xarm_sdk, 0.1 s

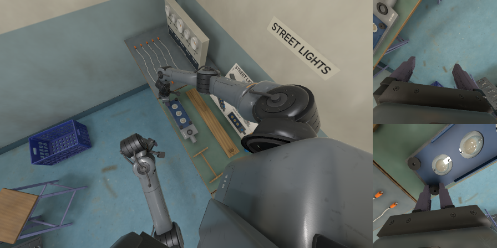R 518 -435 857, 0 0 -100, -51 86 0, 24. L 388 -53 1056, 0 0 -100, 0 100 0, 94. Base. Camera 183 -50 1724, 15 -32 -94, -91 -42 0
right.set_servo_cartesian([517.8, -434.7, 857.5, -179.9, 0.1, -149.5])
right.set_gripper_position(216)
left.set_servo_cartesian([388.3, -53.2, 1055.8, -180.0, 0.0, 180.0])
left.set_gripper_position(850)
base.move(0.0, 0.0, 0.0)

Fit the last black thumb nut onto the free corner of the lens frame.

right.set_servo_cartesian([517.8, -434.7, 855.5, -179.9, 0.1, -175.5])
right.set_gripper_position(163)
left.set_servo_cartesian([388.4, -53.1, 1055.8, -180.0, 0.0, 180.0])
base.move(0.1, 0.0, 0.0)
